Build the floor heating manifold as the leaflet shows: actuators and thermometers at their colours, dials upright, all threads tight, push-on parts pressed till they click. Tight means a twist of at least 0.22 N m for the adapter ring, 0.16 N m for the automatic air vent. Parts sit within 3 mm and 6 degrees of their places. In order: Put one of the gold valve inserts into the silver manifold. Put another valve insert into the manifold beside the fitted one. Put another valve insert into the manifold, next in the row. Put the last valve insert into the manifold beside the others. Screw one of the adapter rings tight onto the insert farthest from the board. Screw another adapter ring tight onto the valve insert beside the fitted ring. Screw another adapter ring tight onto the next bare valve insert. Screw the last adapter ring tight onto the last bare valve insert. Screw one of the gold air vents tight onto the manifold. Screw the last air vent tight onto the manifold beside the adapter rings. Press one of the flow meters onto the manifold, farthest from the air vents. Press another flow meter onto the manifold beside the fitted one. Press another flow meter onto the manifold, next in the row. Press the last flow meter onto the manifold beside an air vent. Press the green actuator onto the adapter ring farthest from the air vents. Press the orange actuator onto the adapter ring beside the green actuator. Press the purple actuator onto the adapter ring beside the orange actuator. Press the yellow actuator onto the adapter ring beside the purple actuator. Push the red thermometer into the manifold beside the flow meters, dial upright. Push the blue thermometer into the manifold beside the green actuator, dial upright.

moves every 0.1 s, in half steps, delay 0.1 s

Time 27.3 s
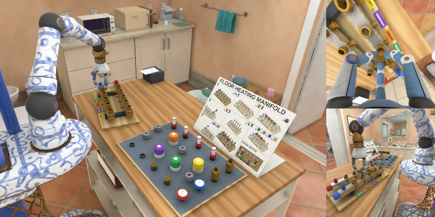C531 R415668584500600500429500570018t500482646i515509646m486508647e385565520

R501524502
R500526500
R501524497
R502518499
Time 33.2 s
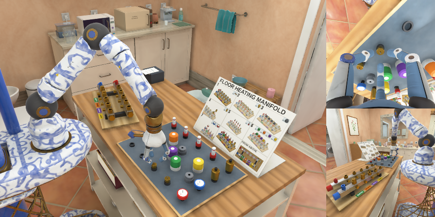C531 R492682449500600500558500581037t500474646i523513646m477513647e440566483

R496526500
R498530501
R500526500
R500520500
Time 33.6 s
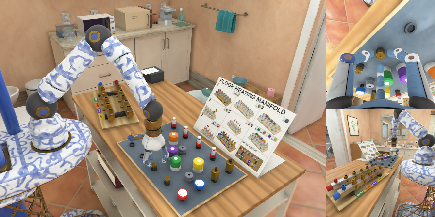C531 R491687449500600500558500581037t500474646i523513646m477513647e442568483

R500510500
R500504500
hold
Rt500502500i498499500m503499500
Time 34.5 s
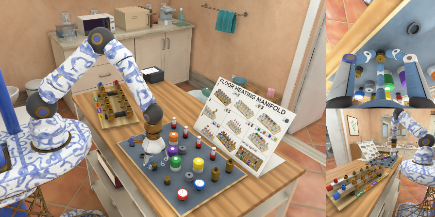C531 R491690449500600500558500581027t500478646i519511646m481511647e444570483

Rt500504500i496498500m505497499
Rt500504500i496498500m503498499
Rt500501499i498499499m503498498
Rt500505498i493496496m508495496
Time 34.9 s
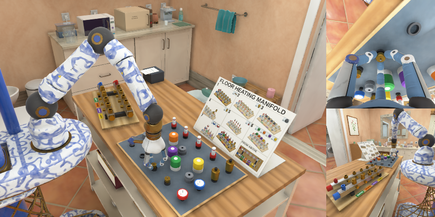C531 R491690449500600500558500581020t500482647i516509647m485509647e444570483

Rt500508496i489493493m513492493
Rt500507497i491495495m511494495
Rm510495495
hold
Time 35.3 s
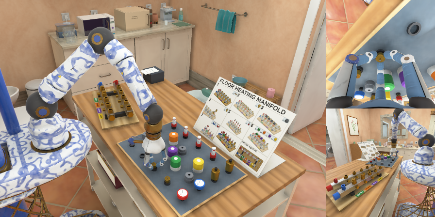C531 R491690449500600500558500581018t500482646i515508646m486508646e444570483

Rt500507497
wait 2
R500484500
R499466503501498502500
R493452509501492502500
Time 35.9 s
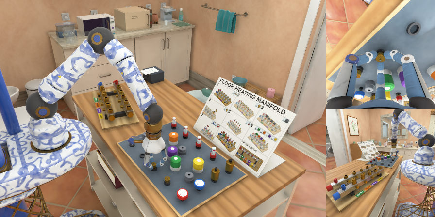C531 R491689449500600500558500581018t500482646i515508646m486508646e443569483

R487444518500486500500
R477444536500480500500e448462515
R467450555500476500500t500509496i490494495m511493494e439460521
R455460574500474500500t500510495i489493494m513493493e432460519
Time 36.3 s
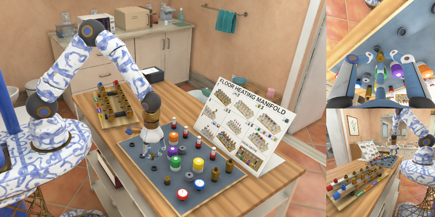C531 R489678453500600500550500587018t500482646i515508646m486508646e434562484

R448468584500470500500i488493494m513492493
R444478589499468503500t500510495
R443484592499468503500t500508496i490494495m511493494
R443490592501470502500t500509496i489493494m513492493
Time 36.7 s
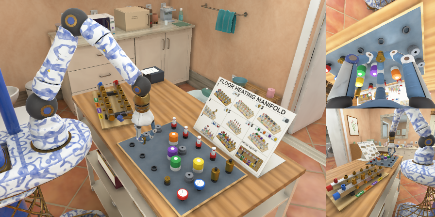C531 R478671471500600500531500595018t500483646i515508646m486508646e419554487

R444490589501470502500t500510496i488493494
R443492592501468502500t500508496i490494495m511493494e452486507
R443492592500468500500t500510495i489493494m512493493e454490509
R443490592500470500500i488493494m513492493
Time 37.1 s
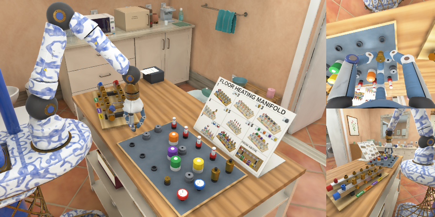C531 R467669491500600500508500600018t500482646i515508646m486508646e408550488

R442490590501470502500t500508496i490494495m511493494
R444492591503468501500t500507497i492495496m510494495
R444492591503468501500
R443492592501468502500t500509496i490494495m511494494
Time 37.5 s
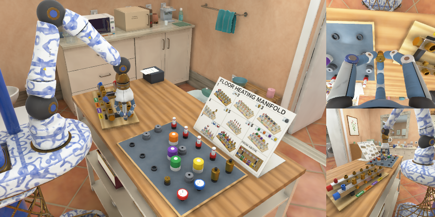C531 R455667511500600499485501599018t500482646i515508646m486508646e400548489

R443492592501470502500t500510496i489493495m512493494
R443492592503470501500i488493494m513492493e477506524
R443490592503468501500
R442490590501468502500t500509496i490494495m511493494
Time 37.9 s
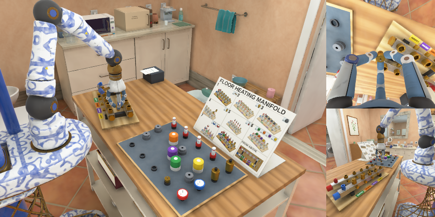C531 R443665531500600500463500593018t500482646i515508646m486508646e395549493

R444492589501468502500t500508497i492495496m509494495
R444494591503470501500t500509496i490494495m511494494
R444494591502470499500t500510495i489493494m512493493
R447498586502472499500i488493494m513492493e481522541
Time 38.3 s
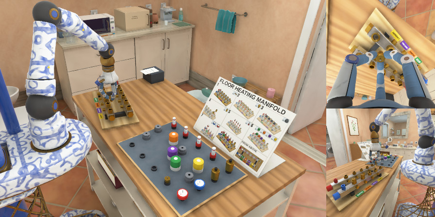C531 R432664551500600500442500582018t500482646i515508646m486508646e391551500

R452504578503478501500t500509496i490494495m511493494e482524543
R464516558503488501500t500507497i492495496m509494496
R477522536t500509496i490494495m511493494
R489516517i489493494m512493493
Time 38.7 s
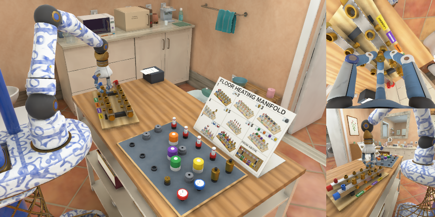C531 R422665567500600500430500571018t500482646i515508646m486508646e388556509

Ri490494495m511493494
Rt500507497i493495496m509495496
hold
hold
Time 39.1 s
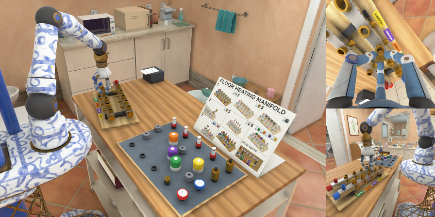C531 R420667569500600500430500571018t500482646i515508646m486508646e388558511

R502508499498500501500i492495496m509494495
R504518499
R504526499498500501500
R502526499
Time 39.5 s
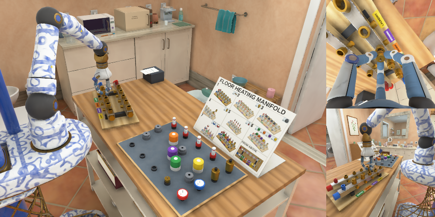C531 R421669569500600499430500571018t500482646i515508646m486508647e388559512

R500524500
R500518500
R499510498
hold
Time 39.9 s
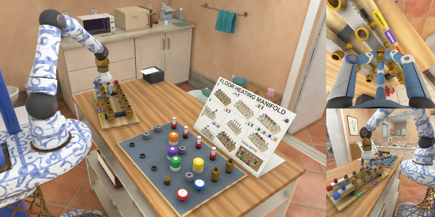C531 R421674569500600499430501571018t500482646i515508646m486508647e389561515

hold
Rt500506498i493496497m507495497
Rt500502499i498499499m502498499
Rt500499500i501500500m499500500
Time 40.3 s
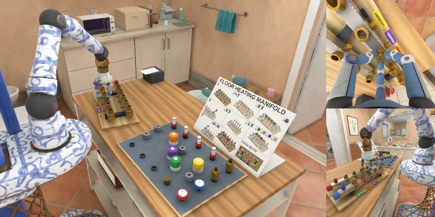C531 R421675569500600499430500571018t500482646i515508646m486508647e389561515

Rt500499500i501501500m499501500
Rt500498500i502501500m499501500
Rt500498500i502501500m498501500
Rt500494500i505503500m494504500
Ri505503500m492505499
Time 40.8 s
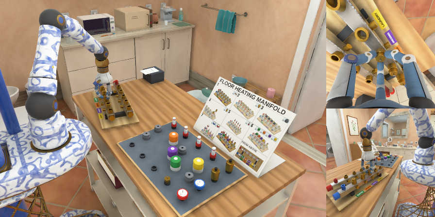C531 R421675569500600499430500571023t500480646i517510646m484509647e389561515

Ri505503500m494504500
Rt500498500m497502500
hold
hold
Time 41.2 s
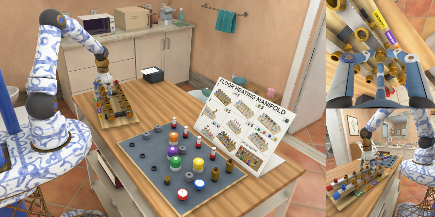C531 R421675569500600499430500571036t500474646i523513646m477513647e389561515

hold
R501478497
R505460492500502500500
R520462469500510500500
R535476446500518500500
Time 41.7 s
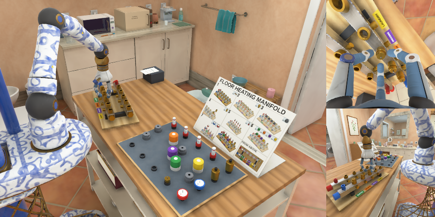C531 R421670568500600499430500572037t500474646i523513646m477513647e389559512

R549490424500526500500
R556498411498530501500
R557504408498530501500e513482467
R559506407497530499500
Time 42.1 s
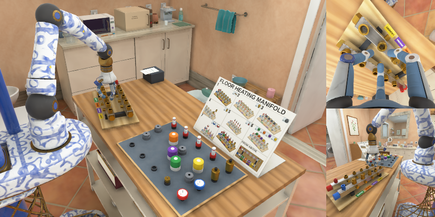C531 R430668553499600500444500583037t500474646i523513646m477513647e392553504

R559506407497532499500
R559506407497532499500
R559508407499530498500
R557508408499530498500
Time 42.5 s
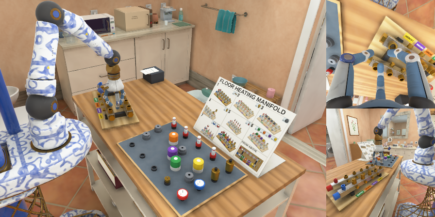C531 R441669536499600500462500592037t500474646i523513646m477513647e396550497

R557506408500530500500
R559506407498532501500e524502491
R560508409497532499500e526506497
R559508407497530499500e533506496
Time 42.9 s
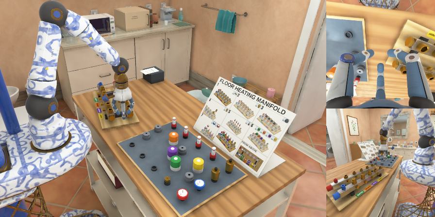C531 R455670513499600500486500599037t500474646i523513646m477513647e402550493

R559508407499530498500
R559508407499530498500
R559508407498532501500
R559506407498532501500
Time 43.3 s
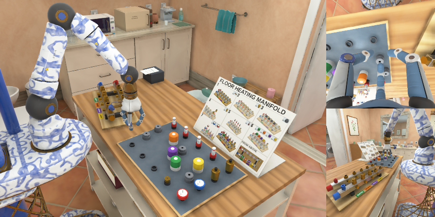C531 R467672493500600500509500600037t500474646i523513646m477513647e410551491

R559506407499530498500
R557508408499530498500e555524492
R557508408499532498500e557528494
R560508409499532498500
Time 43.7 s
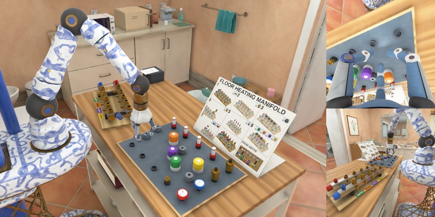C531 R479674473499600500531500595037t500474646i523513646m477513647e422556489

R559506407499530498500
R559506407499530498500
R559508407499530498500
R557510408500530500500e563546470
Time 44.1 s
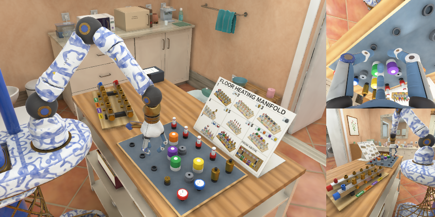C531 R491675453499600500552500585037t500474646i523513646m477513647e435562484

R555514413500526500500
R550518424499520498500
R536526442499512496500
R523528464
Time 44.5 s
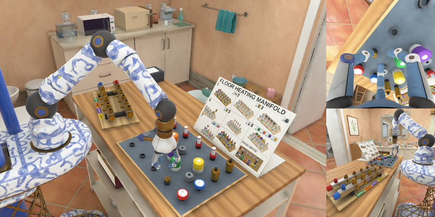C531 R502678434499600500567501574037t500474646i523513646m477513647e448572476

R511518483
hold
hold
hold
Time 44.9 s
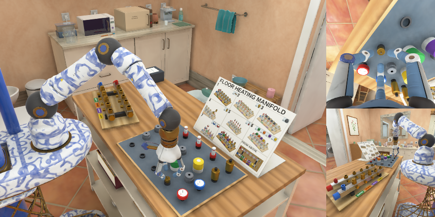C531 R505682429500600500569500572037t500474646i523513646m477513647e452576473

hold
hold
R498508501
R496518501
R496526501
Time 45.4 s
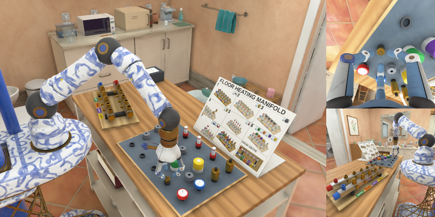C531 R505683430500600500569500573037t500474646i523513646m477513647e452576473

R498528501
R500526500
R501520502
R499510503
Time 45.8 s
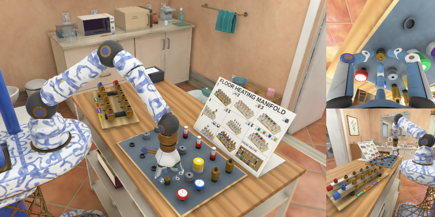C531 R505688430500600500569500573037t500474646i523513646m477513647e454579472

R498504501
hold
Rt500502500i498499500m502499500
Rt500504500i496498500m504498500
Rt500504500
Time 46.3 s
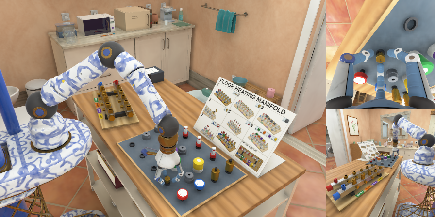C531 R505690430500600500569500573036t500474646i523513646m477513647e454579472

Rt500504500i496498500m504498500
Rt500504500i496498500m504497500
Rt500504500i496498500m504497500
Rt500504500i496498500m504497500
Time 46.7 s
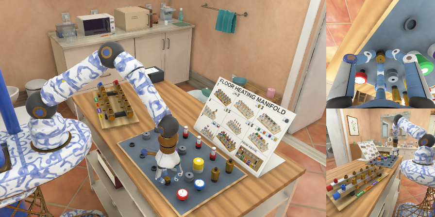C531 R505690430500600500569500573026t500479646i518511646m482511647e454579472

Rt500504500i496498500m505498500
Rt500502500i496497500m501500500
Rt500502499i497498499m504498498
Rt500506497i492495496m509494495
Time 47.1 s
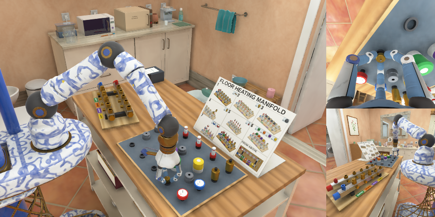C531 R505690430500600500569500573020t500482647i515509647m484509648e454579472

Rt500507496i491495494m511493494
hold
Rm510495495
hold
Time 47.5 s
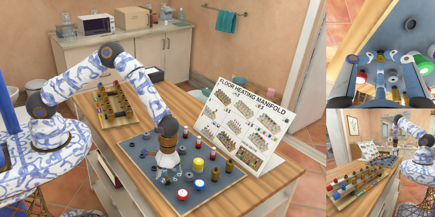C531 R505690430500600500569500573018t500483646i515508646m485508646e454579472

Ri492496496
hold
hold
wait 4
R498484501
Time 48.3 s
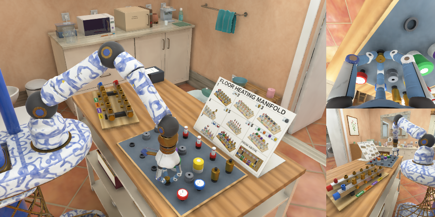C531 R505690430500600500569500573018t500483646i515509646m485508646e454579472

R498466501e489486506
R494452507502494499500e481476511
R489446517503488501500
R478446534500482500500
